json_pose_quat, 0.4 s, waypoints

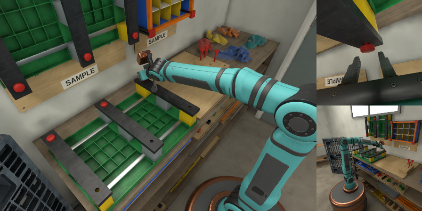R 794 -22 160, 78 -16 -61, 19 98 0, 40. Camera 88 510 788, 53 -48 -70, -67 -74 1
{"arm": {"position": [0.794, -0.022, 0.160], "rotation": [0.440, 0.087, 0.893, -0.044], "gripper": 0.040}}

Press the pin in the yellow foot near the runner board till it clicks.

{"arm": {"position": [0.794, -0.022, 0.164], "rotation": [0.437, 0.087, 0.894, -0.044]}}
